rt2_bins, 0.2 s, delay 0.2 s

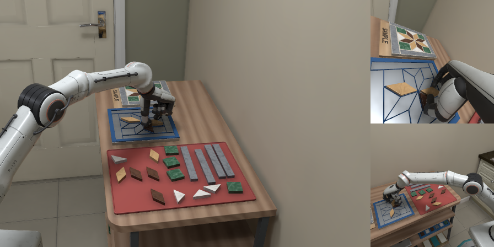R 488 706 23, 0 0 -100, 54 84 0, 13, tips 25 42 155, 25 89 157, 9 64 89, -14 61 80, -31 59 72. Base. Camera 548 -777 891, 4 86 -50, 100 -1 6

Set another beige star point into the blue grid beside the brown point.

0 128 128 128 128 128 128 229 128 124 130 128 131 129 128 128 128 128 128 128 128 128 128 128 128 128
